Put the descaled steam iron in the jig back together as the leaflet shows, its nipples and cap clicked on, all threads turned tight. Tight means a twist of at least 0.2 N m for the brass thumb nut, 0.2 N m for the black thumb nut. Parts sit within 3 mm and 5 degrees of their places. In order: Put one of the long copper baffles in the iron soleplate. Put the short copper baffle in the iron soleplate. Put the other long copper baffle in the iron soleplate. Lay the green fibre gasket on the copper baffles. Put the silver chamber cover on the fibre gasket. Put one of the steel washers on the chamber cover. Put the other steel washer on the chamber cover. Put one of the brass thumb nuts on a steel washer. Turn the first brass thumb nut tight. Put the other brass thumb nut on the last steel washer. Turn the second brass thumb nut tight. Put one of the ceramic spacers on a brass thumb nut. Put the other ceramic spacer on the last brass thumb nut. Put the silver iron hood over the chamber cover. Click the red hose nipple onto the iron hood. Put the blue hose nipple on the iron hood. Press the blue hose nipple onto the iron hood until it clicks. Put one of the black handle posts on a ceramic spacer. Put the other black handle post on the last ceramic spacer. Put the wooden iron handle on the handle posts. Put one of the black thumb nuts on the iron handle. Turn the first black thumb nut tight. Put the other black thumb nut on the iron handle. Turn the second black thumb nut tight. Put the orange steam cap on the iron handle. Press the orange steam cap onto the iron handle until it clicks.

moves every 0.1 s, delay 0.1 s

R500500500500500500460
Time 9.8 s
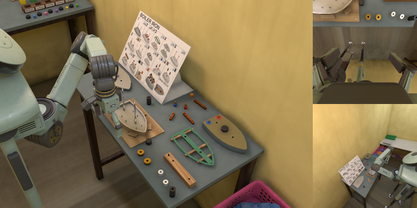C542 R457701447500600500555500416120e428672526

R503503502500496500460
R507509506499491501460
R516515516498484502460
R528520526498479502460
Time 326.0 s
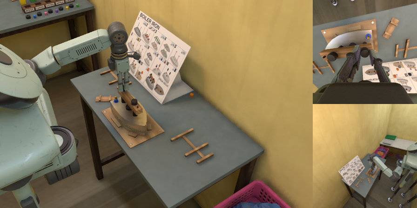C542 R461714518500600500472500596025e380680490

R500501501500562501500e501501501
R500501501500563501500e500499500
R500501501500561501500e501502501
R501501501500561501500e500500500
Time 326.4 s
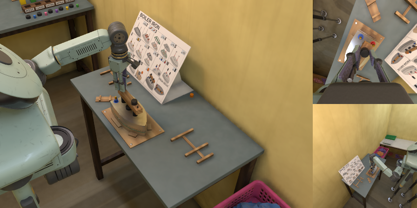C542 R461714518500600501555500583025e380680490

R501501501499562501500e501502501
R501501500499562501500e501499500
R501501500500562501500e501501501
R501501500500562500500e500499500
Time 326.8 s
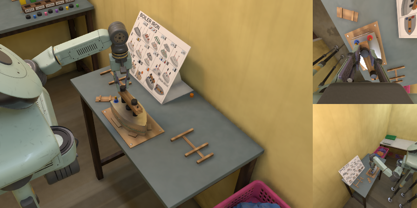C542 R462714519500600500600500501025e381680490

R501501500500561501500
R501501500500561501500e502506503
R501501500500557501500e501502501
R500501500500538500500
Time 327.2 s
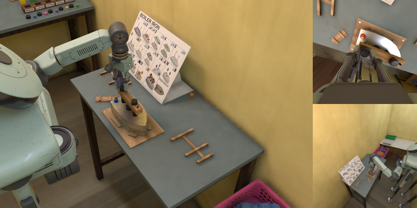C542 R462714518500600500573501432025e381682491

R500501500500516500500
hold
hold
R500501500500499500510
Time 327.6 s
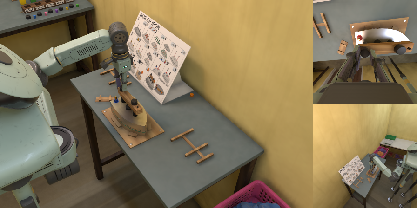C542 R462714518500600501546501411025e381682491

R500501500500499500505
hold
hold
R500499500500496500500
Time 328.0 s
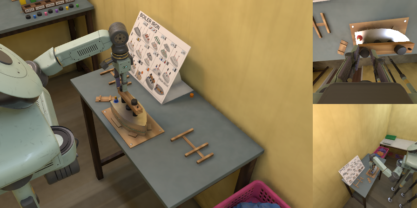C542 R462714518500600500546501411031e381682491

R500500500500477500500e498490495
R499500500500456500500
R499500499500445500500
R500500500501442499500e498489494
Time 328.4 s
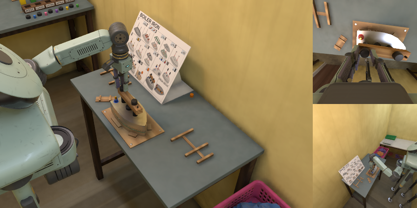C542 R462714518499600500571501430031e381679489

R500501500500441499500e498494496
R500500500500440499500e499501500
R499500500500442500500e500499500
R500500500500442500500e501501501
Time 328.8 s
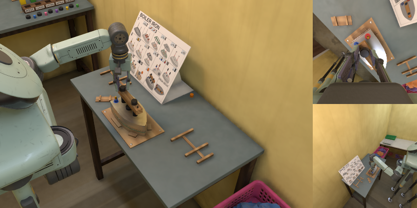C542 R462714518500600500599500516031e380676488

R500500501500442500500e500498499
R500500501500441500500e500501500
R500500500501442500500e499498499
R500500500501443500500e499501500
